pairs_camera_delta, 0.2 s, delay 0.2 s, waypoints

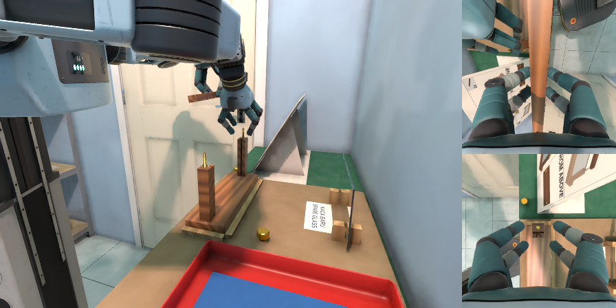R 32 -78 700, 17 69 70, 94 9 -32, 42, tips 19 -30 130, 19 29 131, -19 26 130, -19 -26 130. L -49 -185 748, 17 96 23, -93 8 36, 17, tips 18 16 131, 19 -17 131, -19 -17 131, -19 16 130. Base. Camera 328, -1 -96 -29

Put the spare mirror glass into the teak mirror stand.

R: position x=+58 y=-24 z=-61 rotation rx=-0.2 ry=-0.1 rz=+0.2 grip=-1 thumb thumb_x=+0 thumb_y=+1 thumb_z=+1 index index_x=+0 index_y=+0 index_z=+0 middle middle_x=+0 middle_y=+3 middle_z=+1 ring ring_x=+0 ring_y=-3 ring_z=+0 | L: position x=+0 y=+0 z=+0 rotation rx=+0.2 ry=+0.3 rz=+0.4 grip=-15 thumb thumb_x=+1 thumb_y=-24 thumb_z=-11 index index_x=-1 index_y=+37 index_z=-23 middle middle_x=+1 middle_y=+37 middle_z=-22 ring ring_x=-1 ring_y=-37 ring_z=-27 | base forward=+0 left=+0 turn_left=+0.0
